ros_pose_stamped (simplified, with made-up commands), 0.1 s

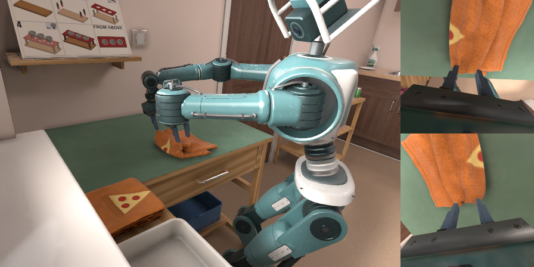R 579 -93 91, -14 -22 -96, 50 83 -26, 40. L 447 -17 91, -13 -22 -97, -51 -82 26, 40. Base. Camera 102 873 516, 27 -88 -39, -95 -32 7
right_pose: {position: {x: 0.5789, y: -0.0933, z: 0.0907}, orientation: {x: -0.266, y: -0.955, z: 0.127, w: 0.038}}
right_gripper: {position: 0.0401}
left_pose: {position: {x: 0.4465, y: -0.0169, z: 0.0907}, orientation: {x: 0.953, y: -0.272, z: -0.035, w: 0.126}}
left_gripper: {position: 0.0396}
base: {forward: 0.0000, left: 0.0000, turn_left: 0.000}

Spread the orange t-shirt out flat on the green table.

right_pose: {position: {x: 0.5818, y: -0.0896, z: 0.1198}, orientation: {x: -0.267, y: -0.958, z: 0.099, w: 0.029}}
left_pose: {position: {x: 0.4495, y: -0.0133, z: 0.1198}, orientation: {x: 0.957, y: -0.273, z: -0.029, w: 0.096}}
